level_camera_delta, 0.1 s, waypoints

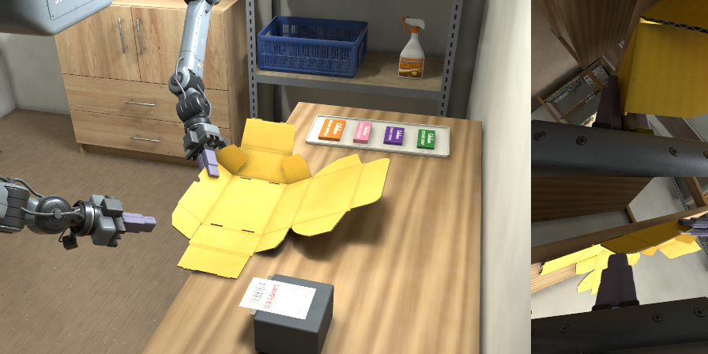R -259 723 1011, 74 46 48, -39 -28 88, 0. L -148 746 1243, 26 44 -86, 64 -75 -19, 7. Base. Camera 784, -1 52 85, 100 2 0

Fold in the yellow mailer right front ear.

R502505496510506512500 L500500500501500501493 B500500500
